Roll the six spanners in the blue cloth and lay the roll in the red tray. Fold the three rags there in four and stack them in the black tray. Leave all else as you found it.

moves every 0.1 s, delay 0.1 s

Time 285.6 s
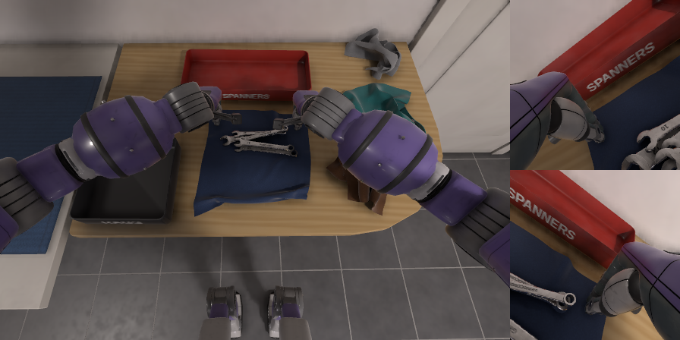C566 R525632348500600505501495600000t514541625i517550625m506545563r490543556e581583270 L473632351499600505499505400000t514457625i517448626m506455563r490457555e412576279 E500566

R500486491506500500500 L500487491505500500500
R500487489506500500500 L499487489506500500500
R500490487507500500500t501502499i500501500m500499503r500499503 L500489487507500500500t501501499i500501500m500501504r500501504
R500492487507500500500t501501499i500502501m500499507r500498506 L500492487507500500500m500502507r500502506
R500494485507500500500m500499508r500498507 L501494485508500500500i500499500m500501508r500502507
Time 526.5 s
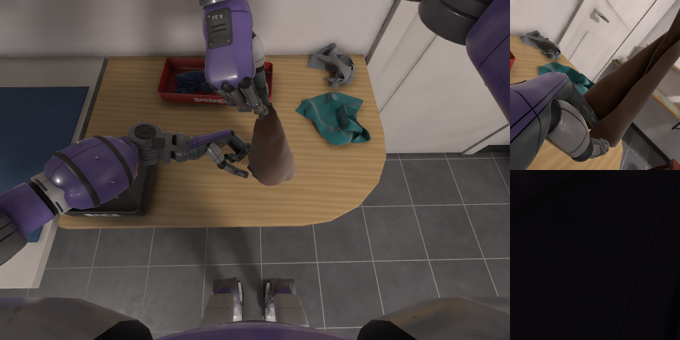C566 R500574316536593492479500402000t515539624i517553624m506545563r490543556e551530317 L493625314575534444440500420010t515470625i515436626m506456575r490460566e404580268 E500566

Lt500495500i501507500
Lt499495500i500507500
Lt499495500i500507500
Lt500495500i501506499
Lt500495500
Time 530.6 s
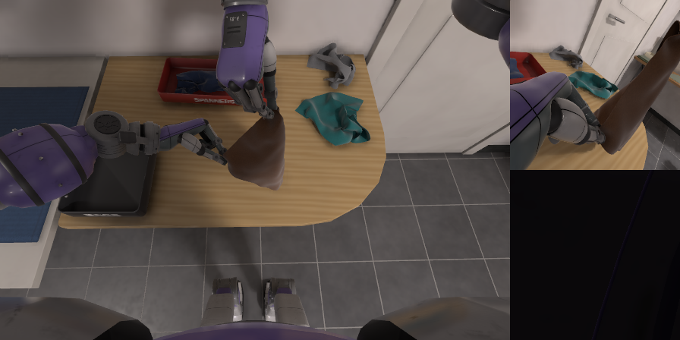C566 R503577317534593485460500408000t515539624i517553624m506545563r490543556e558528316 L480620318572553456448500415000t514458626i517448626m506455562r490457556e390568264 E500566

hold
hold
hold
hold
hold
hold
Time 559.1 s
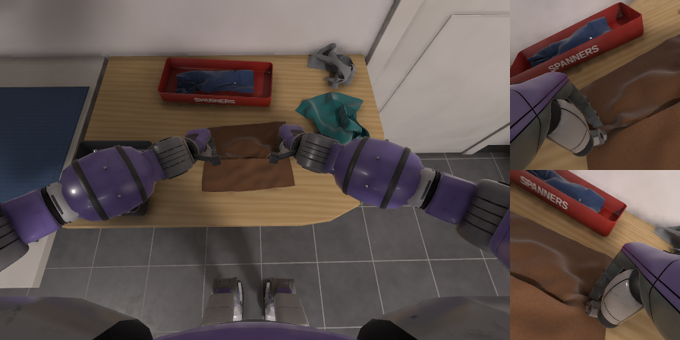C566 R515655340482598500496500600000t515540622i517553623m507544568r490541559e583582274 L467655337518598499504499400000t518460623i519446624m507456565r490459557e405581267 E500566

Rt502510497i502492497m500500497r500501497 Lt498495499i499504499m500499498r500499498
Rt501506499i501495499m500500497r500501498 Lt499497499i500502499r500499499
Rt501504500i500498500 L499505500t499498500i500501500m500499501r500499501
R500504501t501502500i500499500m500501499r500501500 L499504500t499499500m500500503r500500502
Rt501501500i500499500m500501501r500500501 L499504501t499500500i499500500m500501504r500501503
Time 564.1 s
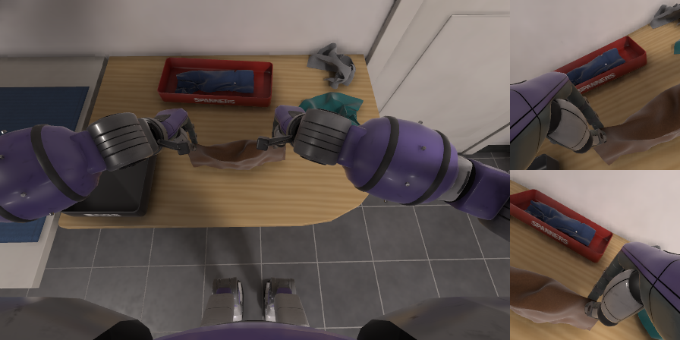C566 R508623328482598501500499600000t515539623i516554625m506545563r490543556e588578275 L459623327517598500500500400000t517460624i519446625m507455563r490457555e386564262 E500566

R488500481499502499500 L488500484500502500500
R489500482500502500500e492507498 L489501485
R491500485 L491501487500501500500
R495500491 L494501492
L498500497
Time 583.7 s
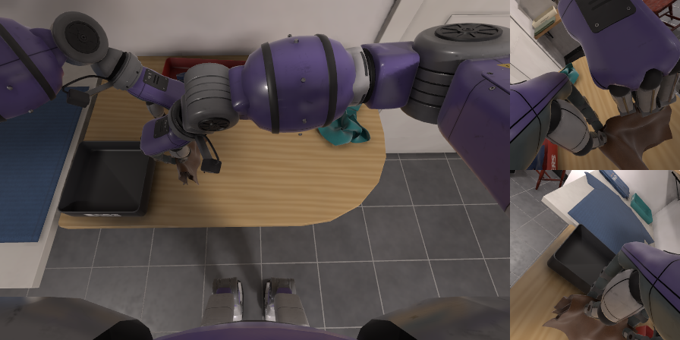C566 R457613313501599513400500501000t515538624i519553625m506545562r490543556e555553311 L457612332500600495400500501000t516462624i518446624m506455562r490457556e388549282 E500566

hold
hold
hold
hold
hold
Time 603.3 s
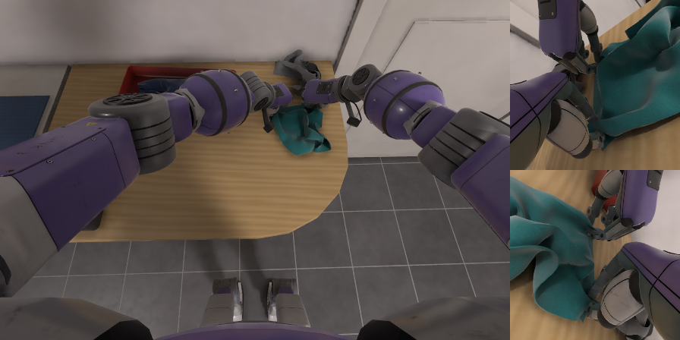C566 R542655380512593536405500532000t514540621i517555623m507544571r490540563e570572295 L512654374485596523418501443000t515459621i518445623m506457571r490460563e458570302 E500566

R501503501i505474486m500500497 L499503502500500501500i504525487m500500497
R500504501t504524489m500500497r500501497 L499504502t504476488i504526487m500500497r500500497
R500504501t504522490i505475488m500500497 L499504501m500500497
R500504501t504519492i504478490m500500497r500501497 L499504501t504476489m500500497r500499497
R500504501t504516494i504480492m500500497 L499504501t503479491i504523489m500500497
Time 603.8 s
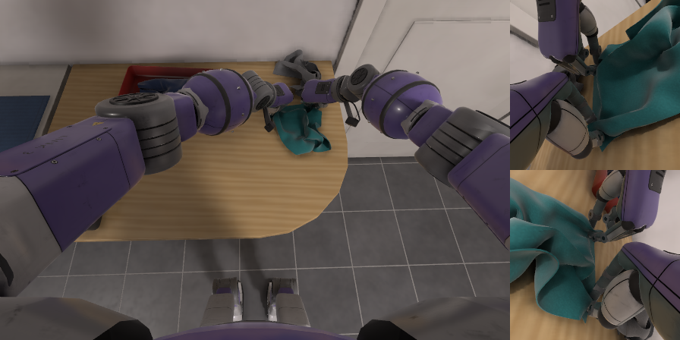C566 R542655381512593536405500532000t514540622i517555624m507544566r490541558e569572296 L512654375485596523418501443000t515460622i517445623m507457565r490459558e460570302 E500566

Rt503513496i503484494m500500497r500501498 L499504501t503482493i503519492m500499498r500499498
Rt502510497i502488495m500501498 Lt503485495i503516494m500499498r500499499
R501504500t502507498i501492497m500501498r500501499 Lt501489496i500513495r500499499
Rt501504499i500495498r500501499 Lt500492498i498508497m500499499r500499499
Rt502501500i501497499r500501500 Lt500495499i498505498r500499499
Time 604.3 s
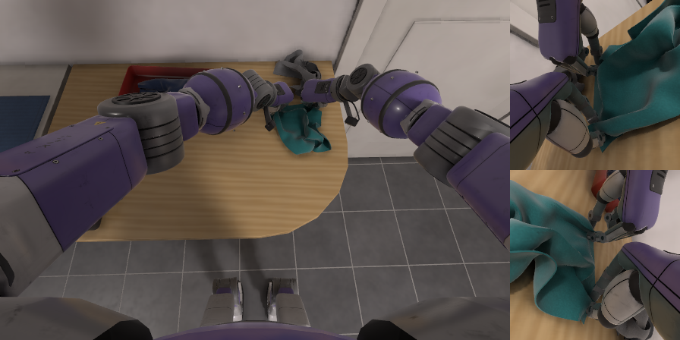C566 R542654381512593536405500532000t514539622i516554624m507545563r490543556e569572296 L513654375485596523418501443000t514461623i517445624m507455563r490458556e461569302 E500566

Rt501500501i500498500m500499502r500500501 Lt501497500i500503500r500499500
Rt502503500i501496499m500499503r500499502 L498504500t501495499i500505499m500500501r500500501
Rt502509497i502491497 L498503500t503489496i502510496
R502503499t502514495i502487495m499500500 L498503500t503485495i503513495
Rm500501499r500501499 L498502500i502513495
Rm500501498 Lr500499499
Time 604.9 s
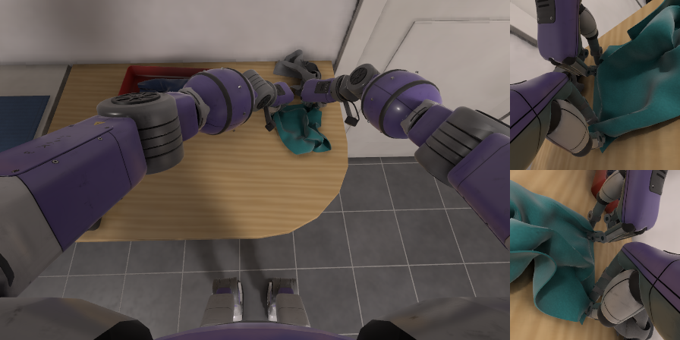C566 R542654380512593536405500532000t515538623i517553624m506544564r490542557e569572295 L513654375485596523418500443000t515461623i518446624m507455563r490457557e460569302 E500566

Lm500500499
Rr500500499
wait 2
R502497499499499500500 L498497500
R502490499 L497490500
R502480498499498500500i502487495 L497481499i503514494
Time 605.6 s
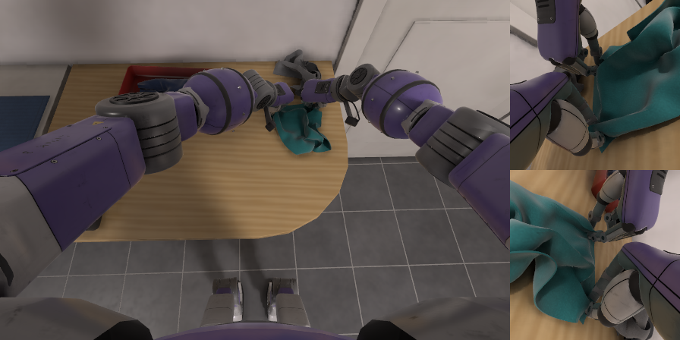C566 R542653380512593535405500531000t515538623i517553624m507545563r490543556e571571295 L512653375484596523418500443000t514461623i516446624m507455563r490456556e457569302 E500566

R502474496498498500500t502509497i502492497m500500499 L497475498t502490497i502509497
R502472494497498501500t502511496i502490496 L497474496499502499500t502492497i501508497
R501474493497497502500t502513495i502488495 L497475495498504498500t501490497i500510497
R501474492497496503500t502514495i502486494 L496474494498505498500t502488496i501512496
R500474490497497503500 L495474491499505497500t502487495i502514494
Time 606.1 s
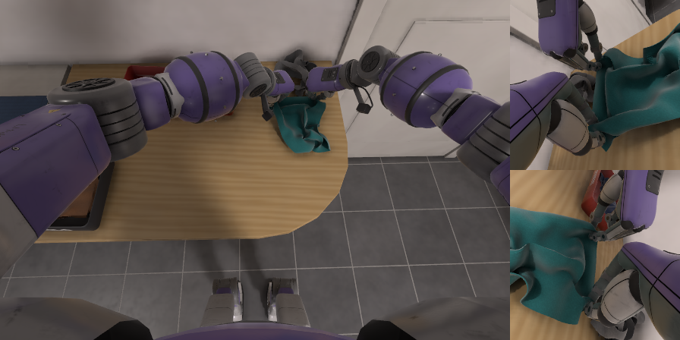C566 R542640377509594533404499527000t514538623i517553624m507545562r490543556e583566293 L511640373487597523416501446000t514461624i516445625m507455562r490456556e443565305 E500566

R500473489497497503500 L495473489499505497500t503484494i503516493e473487504
R500474488497497503500e518486496 L495474488498505497500
R500474488497496503500 L495475488498506497500
R499475486497496503500 L495476487498506497500
R498476486496497503500 L494477488499505498500
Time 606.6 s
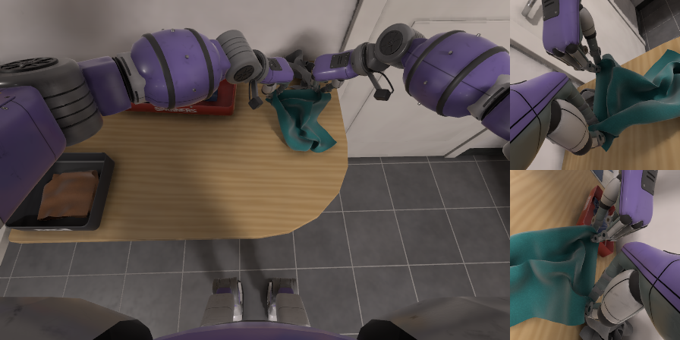C566 R541626371502596529402495521000t514538623i517553624m507545562r490543556e592559290 L509626368494597522411505455000t514460624i516445625m507455562r490456556e430559307 E500566

R498476486496497502500 L494476487498505498500
R497478486496497502500 L493478487497505498500
R497478485495498502500 L492478486496505498500
R495477484495498502500 L491479485496505498500
R494477483495498501500t502514495 L491478484496505498500
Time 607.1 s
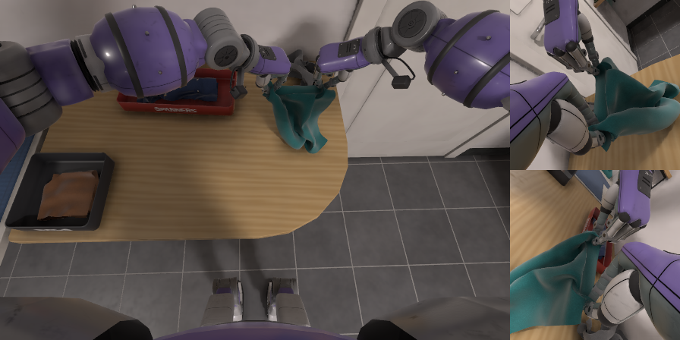C566 R538612363496598521402493517000t514538623i517553624m507545562r490543556e598554287 L506612359501598518407507464000t514460624i516445625m507455562r490456556e420553306 E500566

R493478482495498501500 L490479484496505498500
R493479481495498502500 L489480484497505498500
R492480481495498502500 L489481483497505498500
R491481480495498501500e507489498 L488481482496505499500e482487495
R491482480495498501500 L487483482496505499500e483487494
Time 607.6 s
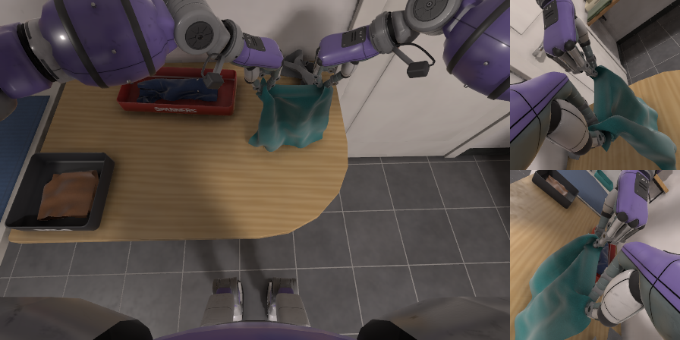C566 R534602354493599514401491515000t514538623i517553624m507545562r490543556e602550285 L501602351505599514405509471000t514460624i516445625m507455562r490456556e410548303 E500566

R491483479495498502500 L487484481496505498500e483489493
R490486479495498502500 L488486481496505498500
R490488479494498501500 L487487481496505499500
R489487480495499501500 L487488482495504499500
R487488479495499500500 L486488482495503499500
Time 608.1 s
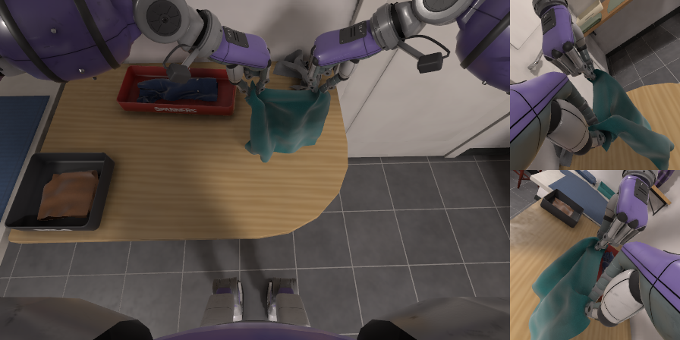C566 R528594342491599505401490512000t514538623i517553624m507545562r490543556e605547284 L495594341509599507403510479000t514460624i516445625m507455562r490456556e401543299 E500566

R486489479495499500500 L484489481495503499500
R486489479495500501500 L483490480495503499500
R485490478495500501500 L483491479495503499500
R485491477495500500500 L484491479495502499500
R485493476495499500500 L484493479495502500500
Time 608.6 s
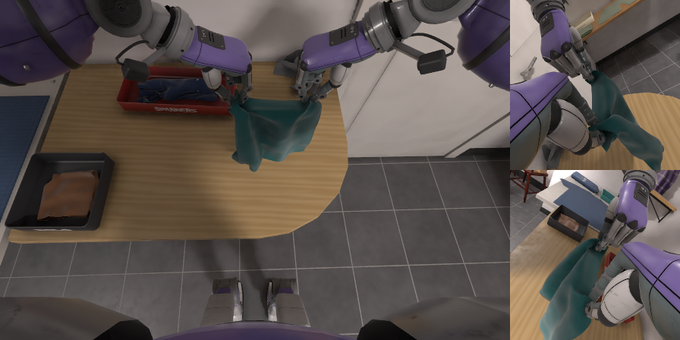C566 R521589331489599497401490513000t515538623i517553624m507545562r490543556e605546284 L487589330511599498402510483000t514460624i516445625m507455562r490456556e393540292 E500566

R486495476495499501500 L485495478495503500500
R487497476495499501500 L486497477495503499500
R488499476495500500500 L487498477495502499500
R489500475495500500500e501498499 L488500477494501499500
R490501474495499501500 L489501476494501499500
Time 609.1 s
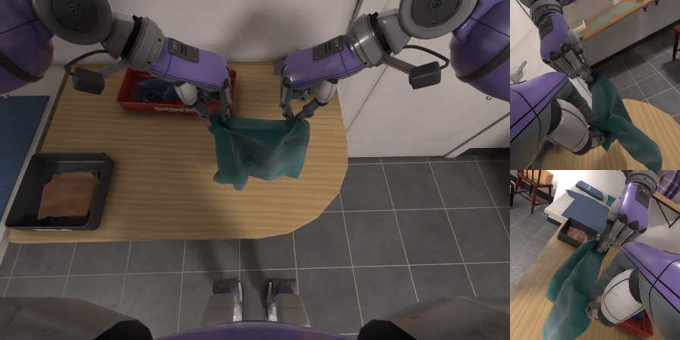C566 R513587318489599489401490513000t515538623i517553624m507545562r490543556e605546284 L480586318512599490402510486000t514460624i516445625m507455562r490456556e386539283 E500566

R492502474495499501500 L490502475495501499500
R492503474495499501500 L491504474495501500500
R493503478496500500500 L493504478495500500500
R496503484497500500500 L495503485
R498502491 L497502492498500500500
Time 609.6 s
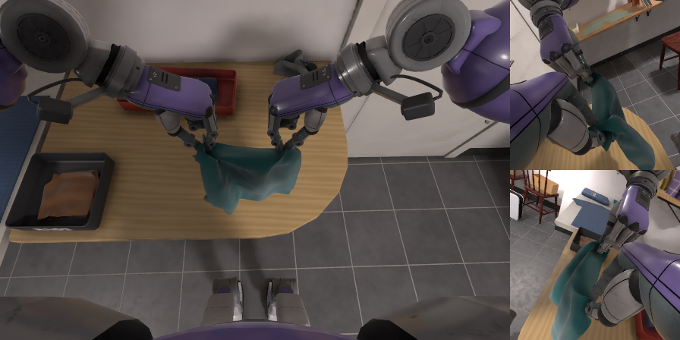C566 R509588305488597481401490513000t515538623i517553624m507545562r490543556e606547283 L475588305513598482402510486000t514460624i516445625m507455562r490456556e381538276 E500566

hold
hold
hold
hold
hold
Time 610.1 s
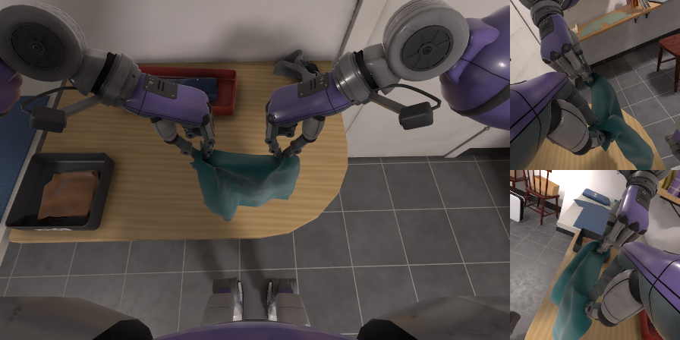C566 R508588304487597481401490513000t515538623i517553624m507545562r490543556e606547282 L475588304512597481402510486000t514460624i516445625m507455562r490456556e381538276 E500566

hold
hold
hold
hold
hold
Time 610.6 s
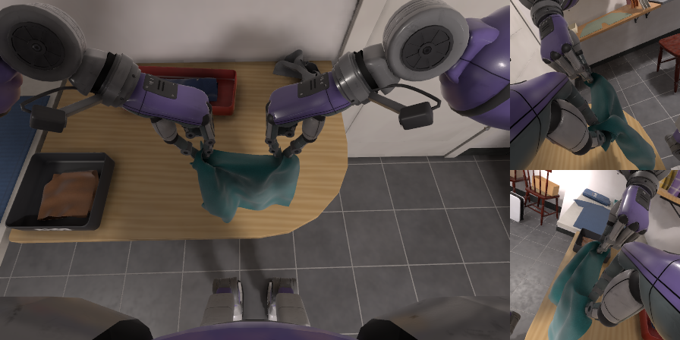C566 R508588304487597481401490513000t515538623i517553624m507545562r490543556e606547282 L475588304512597481402510486000t514460624i516445625m507455562r490456556e381538276 E500566

hold
hold
hold
hold
hold
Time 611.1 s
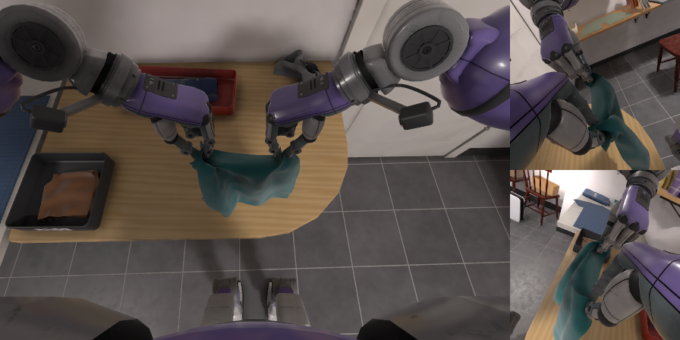C566 R508588304487597481401490513000t515538623i517553624m507545562r490543556e606547282 L475588304512597481402510486000t514460624i516445625m507455562r490456556e381538276 E500566

hold
hold
hold
hold
hold
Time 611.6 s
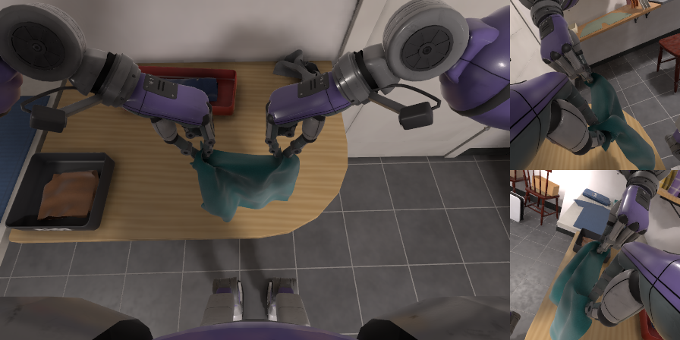C566 R508588304487597481401490513000t515538623i517553624m507545562r490543556e606547282 L475588304512597481402510486000t514460624i516445625m507455562r490456556e381538276 E500566

hold
hold
hold
hold
hold
